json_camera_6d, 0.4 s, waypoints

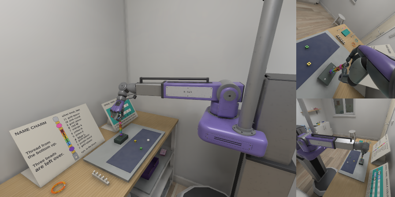R -191 150 941, 0 95 31, -34 29 -89, 7, tips 17 29 104, 18 67 105, 6 36 86, -8 32 79, -18 32 70. Camera 1398, 0 -95 -30
{"arm": {"position": [-0.191, 0.150, 0.941], "rotation": [0.939, 0.112, -0.326, -0.345, 0.292, -0.892], "gripper": 0.007, "thumb": [0.017, 0.029, 0.104], "index": [0.018, 0.067, 0.105], "middle": [0.006, 0.036, 0.086], "ring": [-0.008, 0.032, 0.079], "little": [-0.018, 0.032, 0.070]}}

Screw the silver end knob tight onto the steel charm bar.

{"arm": {"position": [-0.191, 0.150, 0.939], "rotation": [0.918, -0.121, 0.378, 0.397, 0.278, -0.875], "gripper": 0.007, "thumb": [0.018, 0.029, 0.104], "index": [0.018, 0.066, 0.105], "middle": [0.006, 0.036, 0.086], "ring": [-0.008, 0.032, 0.078], "little": [-0.018, 0.033, 0.070]}}
